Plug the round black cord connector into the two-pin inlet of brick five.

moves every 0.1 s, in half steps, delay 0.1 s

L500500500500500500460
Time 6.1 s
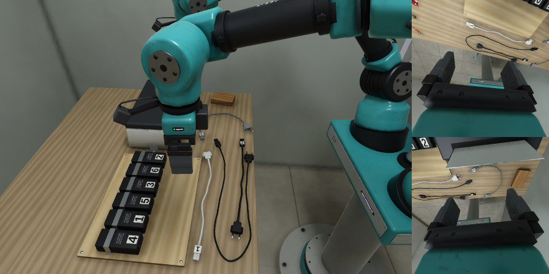C541 R484598465499600500501500600094 L487593349500600500501500600094

L505510514500504500460
L517522535501510502460
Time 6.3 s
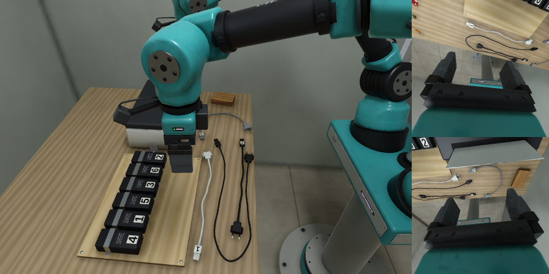C541 R484598465499600500501500600094 L487594349500600500501500600085

L528536559500516503462
L535548577500522503500
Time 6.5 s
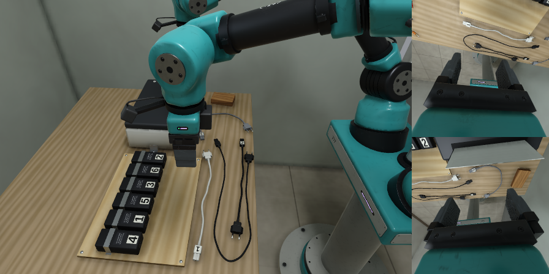C541 R484598465499600500501500600094 L490597354500600500506500600067

L538554585501524504500
L539554586501526504500
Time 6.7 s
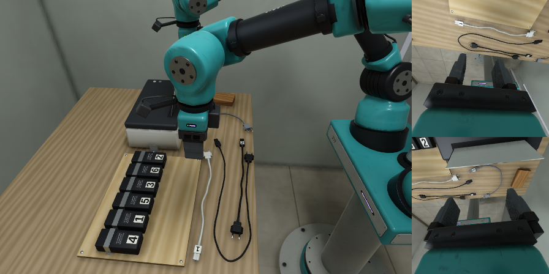C541 R484598465499600500501500600094 L494603363499600500515500599049

L540556588501528504500
L538556585501526504500
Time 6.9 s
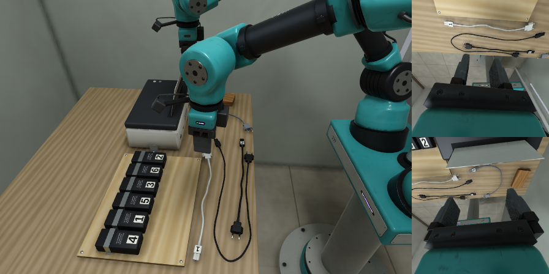C541 R484598465499600500501500600094 L499610375496600500527501596042

L539558586504528505500
L538558585504530505500
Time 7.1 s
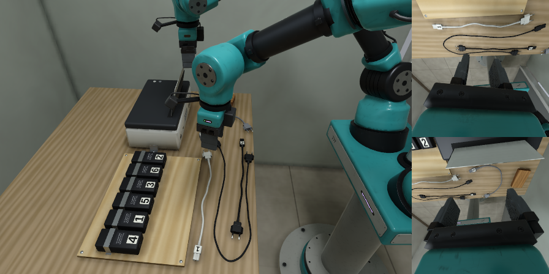C541 R484598465499600500501500600094 L503615382495600501535501594042

L539558586504532505500
L539556586504532505500
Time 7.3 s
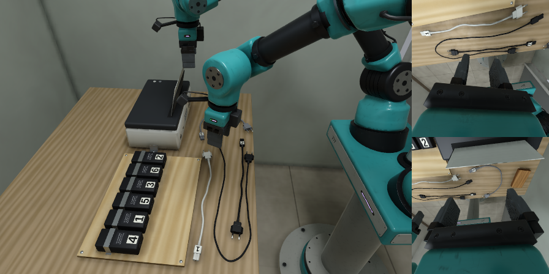C541 R484598465499600500501500600094 L508623394493600504548500587042

L539558583504534505500
L538558582504536505500
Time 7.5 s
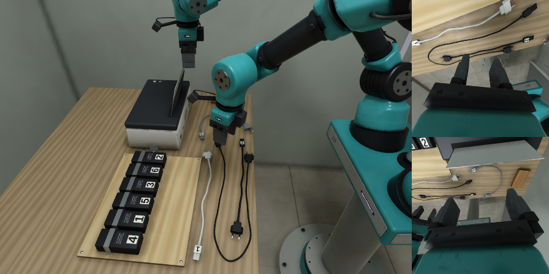C541 R484598465499600500501500600094 L512628401492600505557500582042

L535558577504538505500
L533556575505538504500
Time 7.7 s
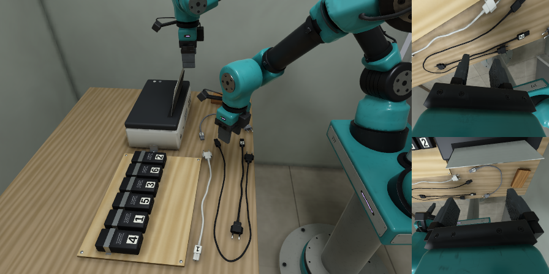C541 R484598465499600500501500600094 L516634410491599507568500574042

L533552568505538504500
L529548561505536504500
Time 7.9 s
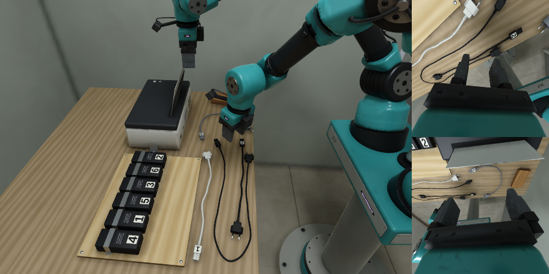C541 R484598465499600500501500600094 L520642420491599511580500560042

L525546554507538502500
L522542551507538502500
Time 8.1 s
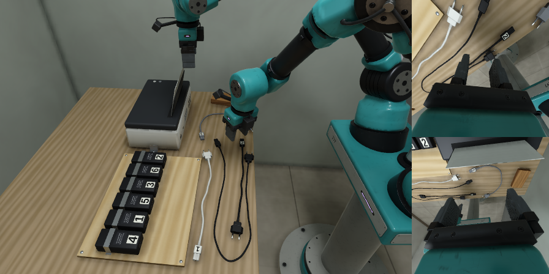C541 R484598465499600500501500600094 L523646425492599513586500551042

L519538544505536504500
L518538536507536502500
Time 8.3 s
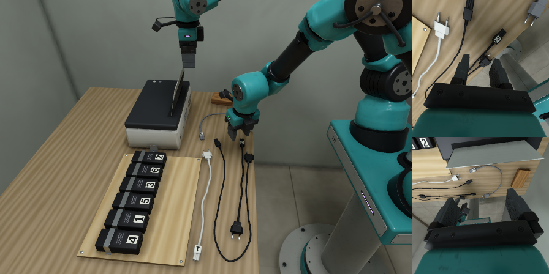C541 R484598465499600500501500600094 L525650430493598517592500538042

L515534529507538502500
L511530524506538501500
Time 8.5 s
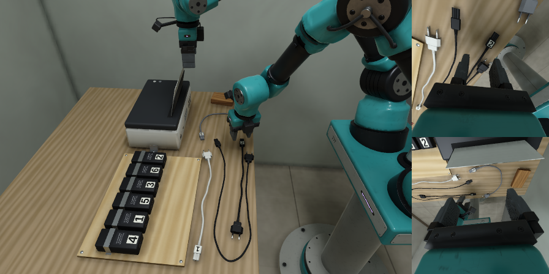C541 R484598465499600500501500600094 L527655434495598521598500521042

L509526518506534501500
L507522512506530501500
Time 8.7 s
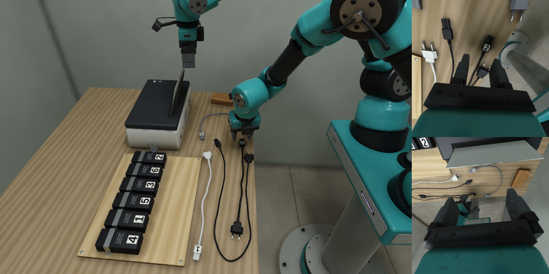C541 R484598465499600500501500600094 L529658437498597523600500508042

L504514505504524499500
L501510502503518500500
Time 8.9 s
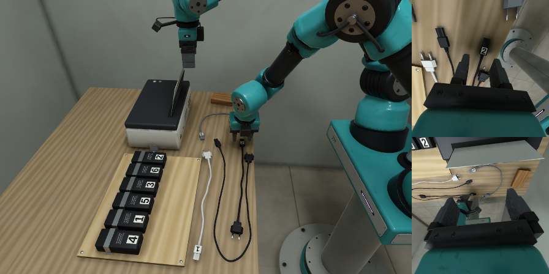C541 R484598465499600500501500600094 L529660437500597525600500500042

L501506502503510500500
hold
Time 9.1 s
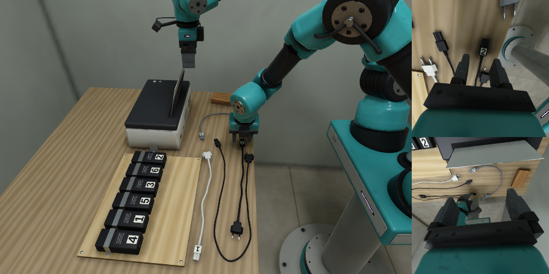C541 R484598465499600500501500600094 L529661437501597526600500494042

hold
L500502500
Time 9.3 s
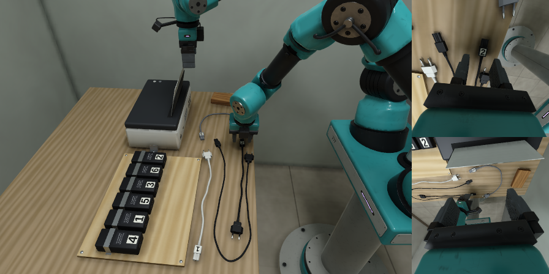C541 R484598465499600500501500600094 L529661437502596526600500494042

L502516499
L506530498498502501500
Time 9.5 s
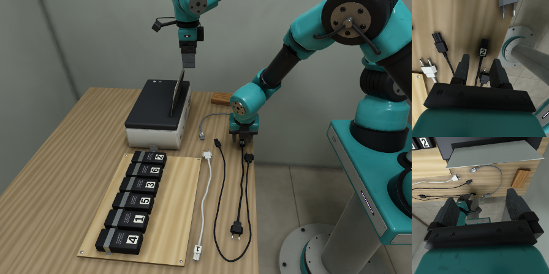C541 R484598465499600500501500600094 L529662437502596526600500494042

L506536498
L503536500
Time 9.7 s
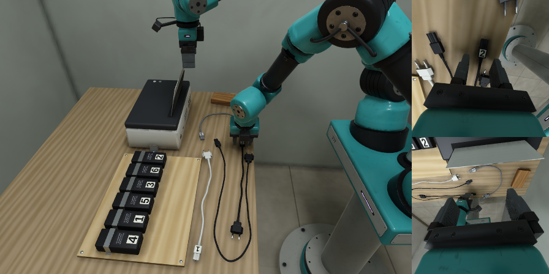C541 R484598465499600500501500600094 L530666437502597526600500493042

L502530499
L502520499
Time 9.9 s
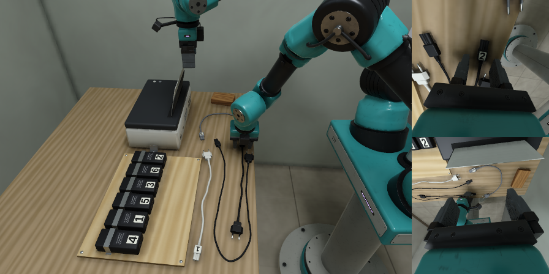C541 R484598465499600500501500600094 L530670437502597526600500493042

L500508500
hold
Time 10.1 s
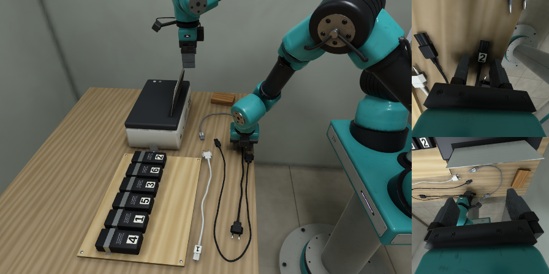C541 R484598465499600500501500600094 L530671437502597526600500493042

L500500500
L500500500500500500460
L500500500500500500460
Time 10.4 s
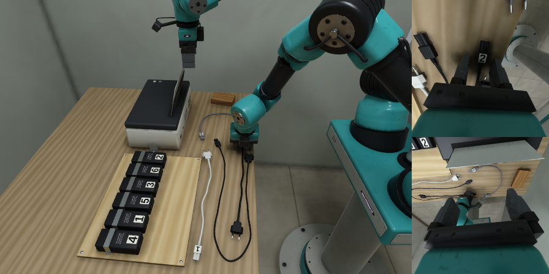C541 R484598465499600500501500600094 L530671437502597526600500493042

L500500500500500500463
hold
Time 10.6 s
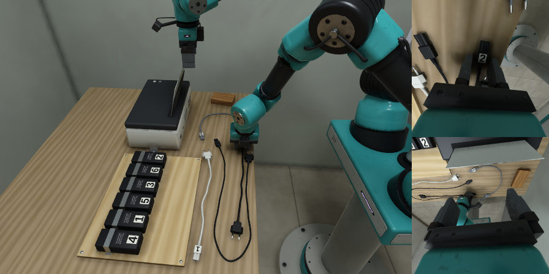C541 R484598465499600500501500600094 L530671437502597526600500493028

hold
hold
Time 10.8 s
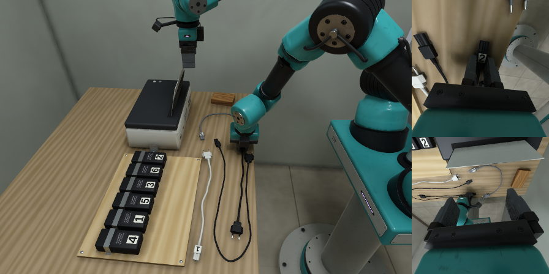C541 R484598465499600500501500600094 L530671437502597526600500493019

L500498500
L500486500
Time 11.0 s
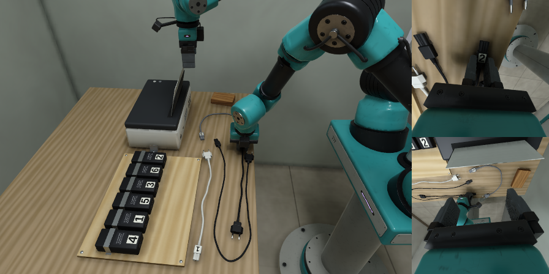C541 R484598465499600500501500600094 L530671437502597526600500493018

L500472500
L500462500
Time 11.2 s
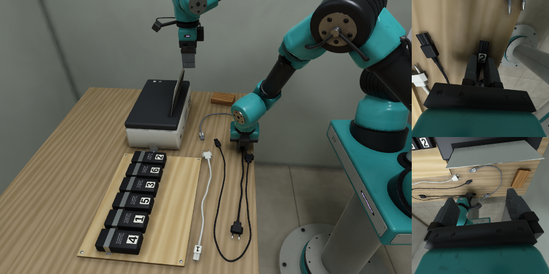C541 R484598465499600500501500600094 L530669437501597526600500493018

L500460500
L500474500
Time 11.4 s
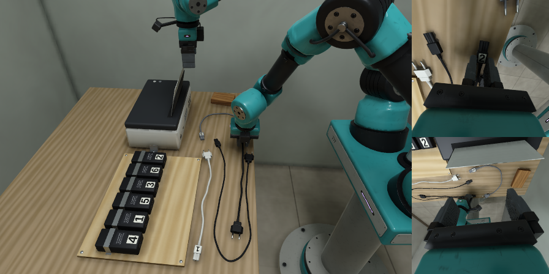C541 R484598465499600500501500600094 L530665437501597526600500493018

L500490500
hold
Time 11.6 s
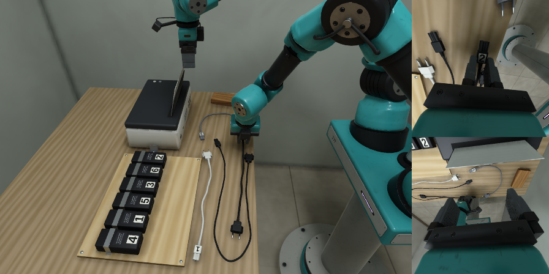C541 R484598465499600500501500600094 L530662437502597526600500493018

hold
L497474492499500498500
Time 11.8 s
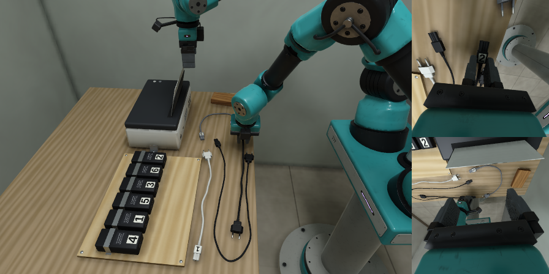C541 R484598465499600500501500600094 L530662437502597526600500493018

L495444484
L493420478
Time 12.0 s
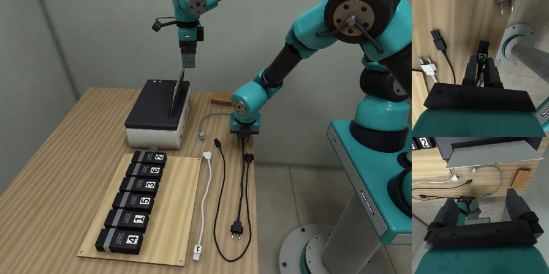C541 R484598465499600500501500600094 L530658436502597525600500493018

L492406473500498500500
L490398467
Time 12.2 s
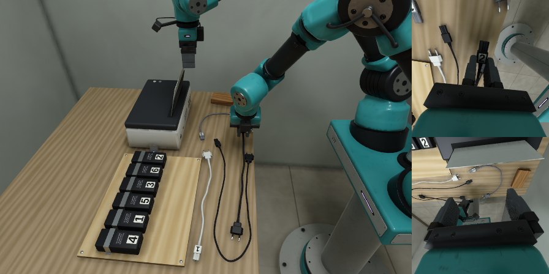C541 R484598465499600500501500600094 L529649433502597525600500493018

L489400463
L488404456
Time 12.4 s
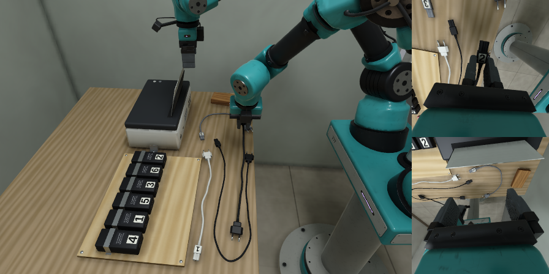C541 R484598465499600500501500600094 L528637429502597526600500494018

L488408449
L485414441
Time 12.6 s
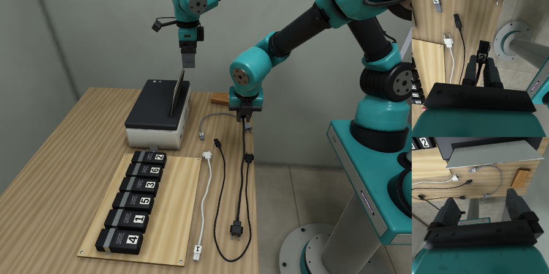C541 R484598465499600500501500600094 L526624423502597526600500494018

L484418434
L483422429499498498500
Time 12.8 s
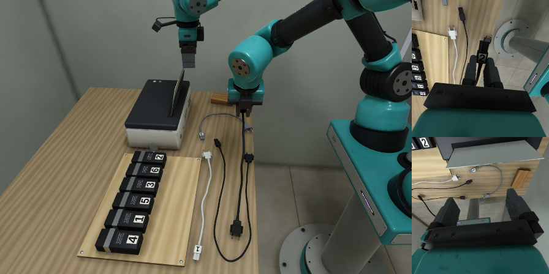C541 R484598465499600500501500600094 L525617418502597526600500494018

L484422427
L485422428500498500500
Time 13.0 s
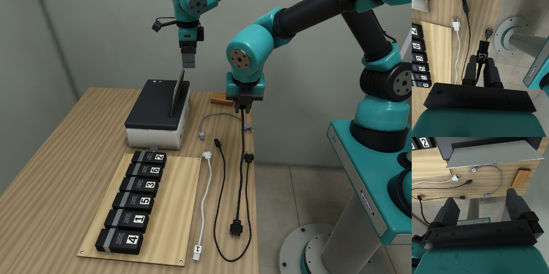C541 R484598465499600500501500600094 L523609410502597525600499494018

L484416434500498500500
L486414440499494498500
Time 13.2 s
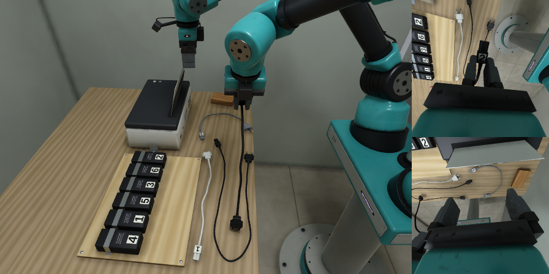C541 R484598465499600500501500600094 L521597400502597526600500495018

L490414445498490501500
L498422448498480501500
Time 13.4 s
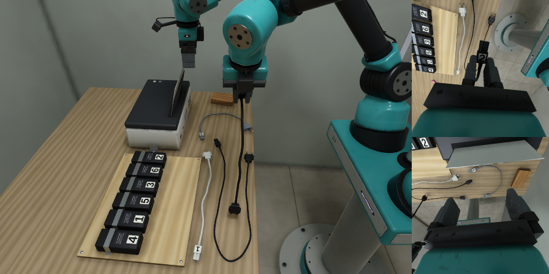C541 R484598465499600500501500600094 L519588394500597526600500499018

L507438457500470500500
L511462466500464500500
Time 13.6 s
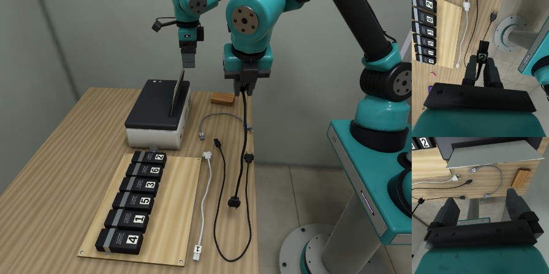C541 R484598465499600500501500600094 L520580389497597526599500511018

L514482472500464500500
L516494475500462500500
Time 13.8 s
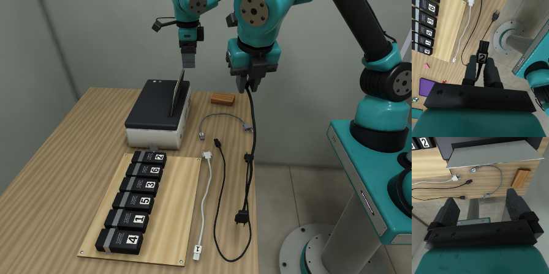C541 R484598465499600500501500600094 L521579386495597525598500521018

L516502478500462500500
L512516480499464498500
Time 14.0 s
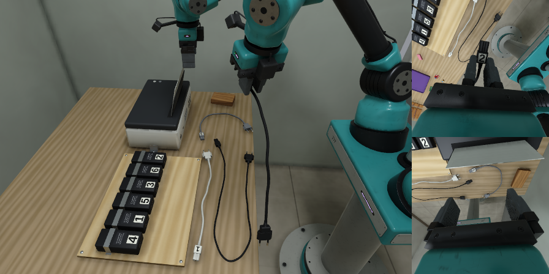C541 R484598465499600500501500600094 L523578383490597524592500538018

L507528479499464498500
L501546482500462500500
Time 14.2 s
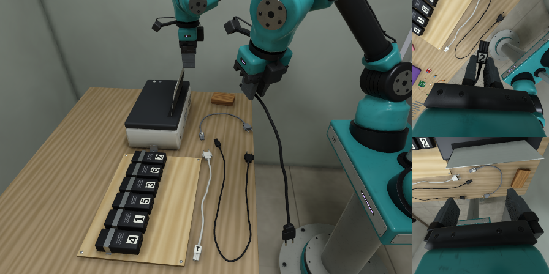C541 R484598465499600500501500600094 L524580381489597522588499547018

L495564484498462501500
L489580486498462501500
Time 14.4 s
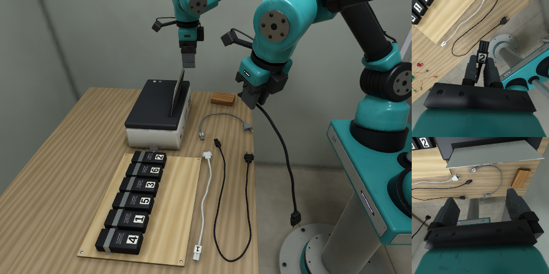C541 R484598465499600500501500600094 L524588379484597519578500563018

L485586487500464500500
L476590486500464500500
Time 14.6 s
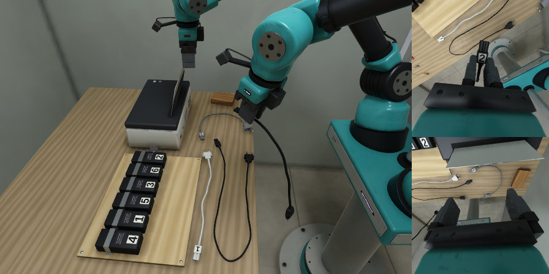C541 R484598465499600500501500600094 L522596378482597518570500571018

L465594487500464500500
L452590487500466500500
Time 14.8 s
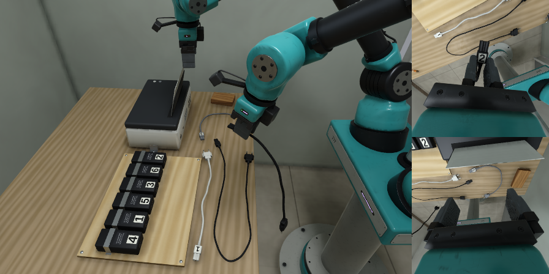C541 R484598465499600500501500600094 L518608376480597514557500582018

L439586487500468503500
L431582486500472503500
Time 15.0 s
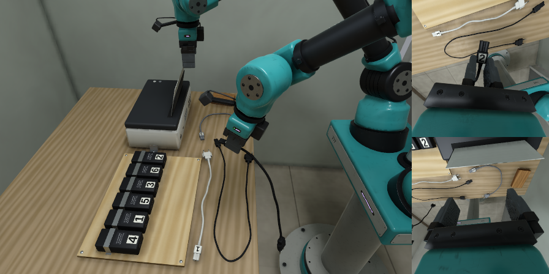C541 R484598465499600500501500600094 L512618375478597512547500588018

L426576486500474500500
L422574487500474500500
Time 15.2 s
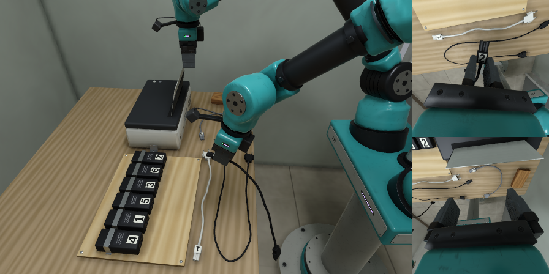C541 R484598465499600500501500600094 L506625374477597510540500592018

L420574489498476501500
L422576487498476501500
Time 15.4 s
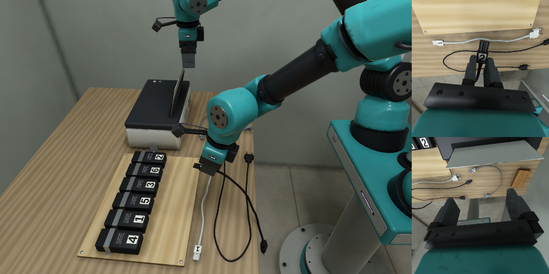C541 R484598465499600500501500600094 L497633372477597508531500595018

L425578488500478503500
L427580491500482503500
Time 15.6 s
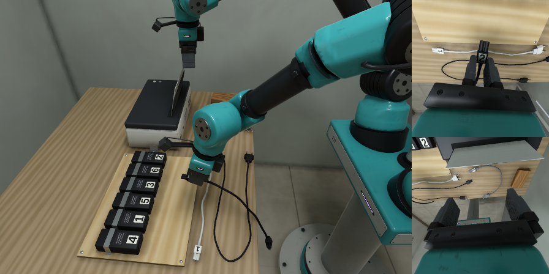C541 R484598465499600500501500600094 L487644371476597505520500598018

L431582493498486501500
L444574496500490500500
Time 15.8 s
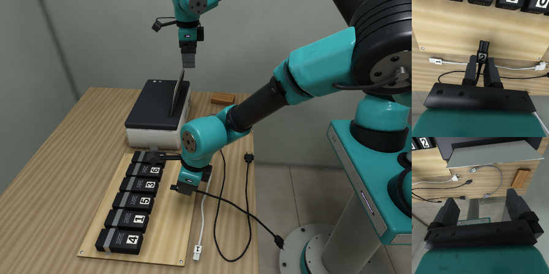C541 R484598465499600500501500600094 L482651370475597504516500599018

L455566497500494500500
L467548500
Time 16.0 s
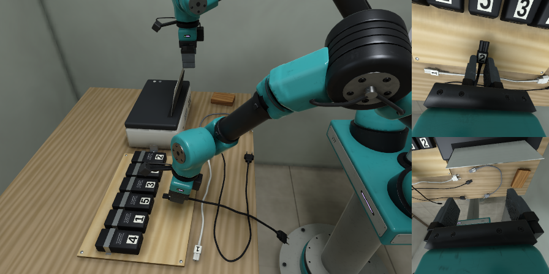C541 R484598465499600500501500600094 L475660370476597503512500599018

L480532500
L490514500
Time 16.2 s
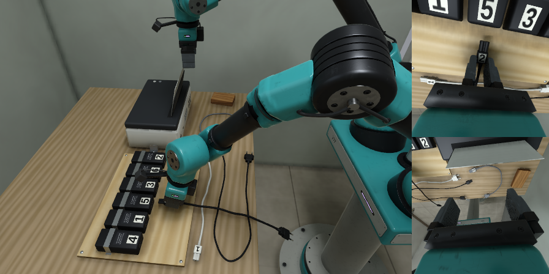C541 R484598465499600500501500600094 L473664370475597503512500599018

hold
hold
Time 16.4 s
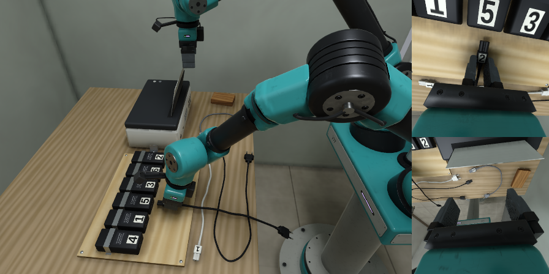C541 R484598465499600500501500600094 L472665370475597503512500599018

L500500500501498502500
hold
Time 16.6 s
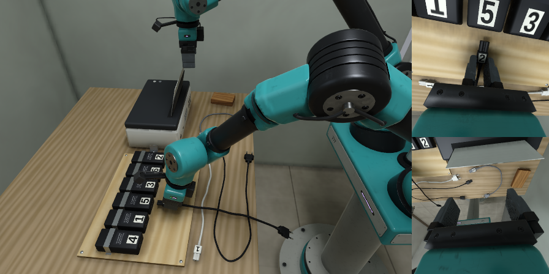C541 R484598465499600500501500600094 L472665370475597503512500599018

L500500500500500500500
hold
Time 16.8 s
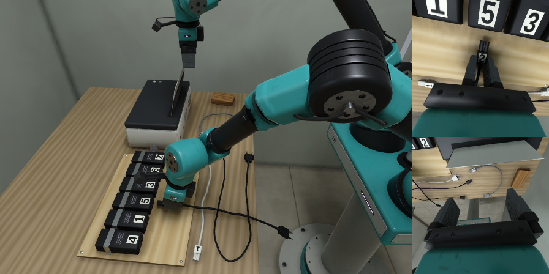C541 R484598465499600500501500600094 L472665370475597503511500599018

hold
L493506498
